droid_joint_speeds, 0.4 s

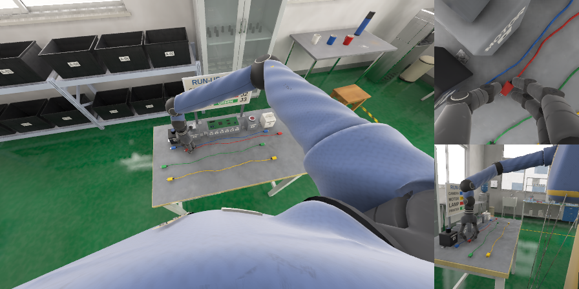R joints 79 4 -113 88 -66 -10 -55, 651 150 28, -1 0 -100, -65 -76 0, 20, tips 0 -22 176, 15 20 177, -15 20 178. Torso joints 882. Camera 127 -8 883, 53 -5 -85, -9 -100 0

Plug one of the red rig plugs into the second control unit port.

[-0.02, -0.01, -0.01, -0.01, 0.01, -0.01, 0.00, 0.84, 0.000, 0.000, 0.000, 0.000, 0.000, 0.000, 0.000, 0.000, 0.000, 0.000]
